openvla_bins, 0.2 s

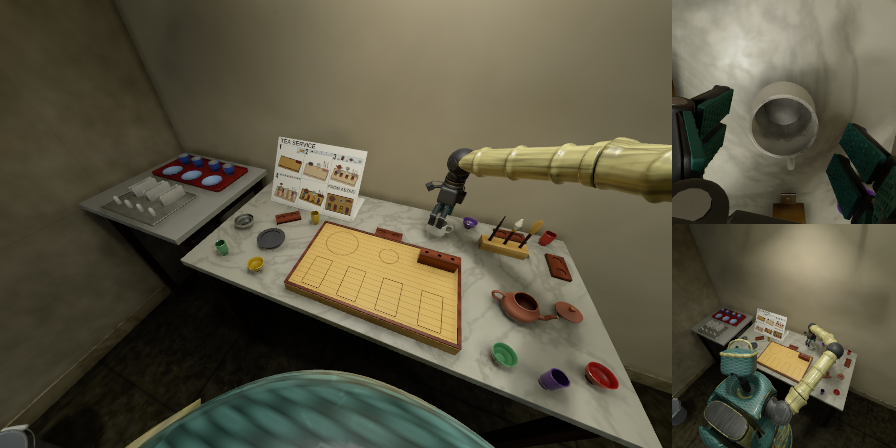R 403 -25 868, 0 74 67, 63 -52 58, 92. Base. Camera 655, 0 -74 -67

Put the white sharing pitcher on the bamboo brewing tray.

129 140 137 128 127 126 209 128 128 128
